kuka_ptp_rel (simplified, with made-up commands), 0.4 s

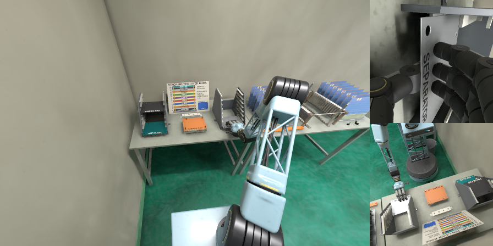R joints 32 55 2 109 -37 -48 9, 826 -301 47, 88 1 -47, 47 0 88, 0, tips 0 -12 175, 30 11 178, 0 11 178, -30 11 177. Torso joints 500. Base. Head -6 43. Camera 23 194 877, 73 -8 -68, -11 -99 0

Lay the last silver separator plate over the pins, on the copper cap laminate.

PTP_REL {A1 3.56, A2 0.55, A3 0.24, A4 6.53, A5 0.44, A6 -16.23, A7 -5.34}
SET_thumb({thumb_x 0.0, thumb_y 3.8, thumb_z -2.7})
SET_index({index_x 0.0, index_y -2.2, index_z -1.1})
SET_middle({middle_x 0.0, middle_y -2.0, middle_z -1.2})
SET_ring({ring_x 0.0, ring_y -1.9, ring_z -1.1})
